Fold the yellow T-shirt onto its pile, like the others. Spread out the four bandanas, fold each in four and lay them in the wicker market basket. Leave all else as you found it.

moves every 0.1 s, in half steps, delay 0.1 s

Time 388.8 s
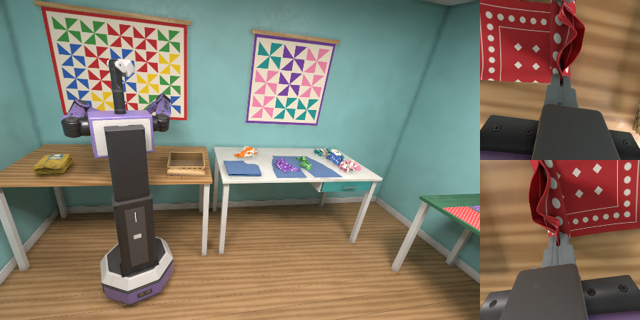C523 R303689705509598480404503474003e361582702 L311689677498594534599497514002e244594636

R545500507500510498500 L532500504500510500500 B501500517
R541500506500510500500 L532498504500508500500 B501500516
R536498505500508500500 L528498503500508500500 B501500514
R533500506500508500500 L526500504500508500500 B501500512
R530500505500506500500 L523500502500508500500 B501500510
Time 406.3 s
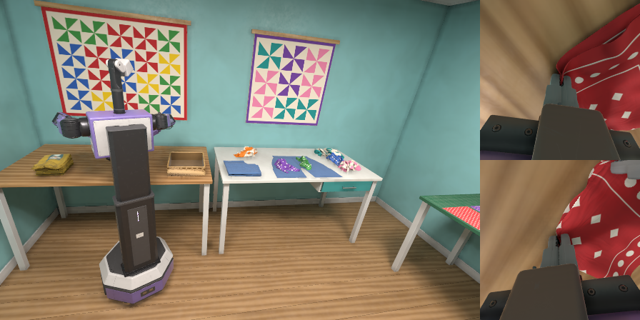C523 R300717673489599508418486556005e367622710 L271717667499600499556502583003e224612619

hold
hold
R499498502498502500500 L499500502500498498500
R499492504496504501500 L499494502499496494500
R500482506492506502500 L497484505500494492500
R500472506490508502500 L498474507499492490500
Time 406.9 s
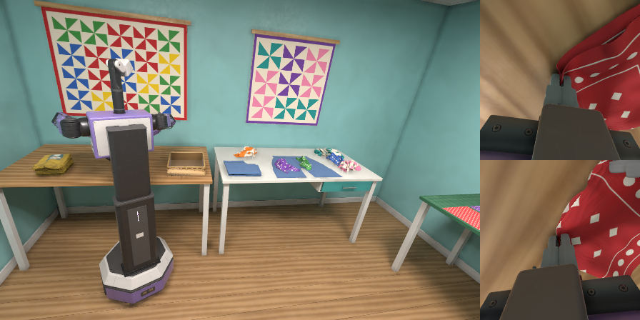C523 R300716673488599507419486557005e368622710 L271716667501600499555501584003e223612619

R500466506488508503500 L498466507501492487500
R500466506490508502500 L498466507501492487500
R500470506490508502500 L497472505501492489500
R499478504 L497478505500494494500
R499488504496504501500 L499488502499496496500
